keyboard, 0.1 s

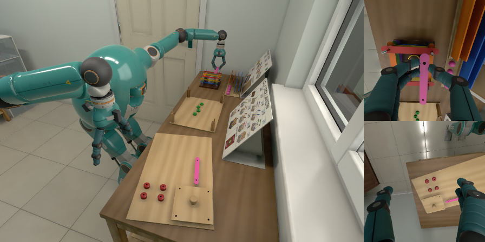R -203 415 462, 0 100 0, 38 0 93, 126, tips 0 -75 146, 12 74 147, -12 74 147. L 296 526 1506, 1 100 -1, 95 -1 -32, 14, tips 0 15 145, 12 -15 147, -12 -15 147. Base. Camera 666, 2 57 82, 100 -3 0

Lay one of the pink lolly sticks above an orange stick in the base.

L> d5 f1 w2 x13 thumb 0 1 1 index 0 1 -1
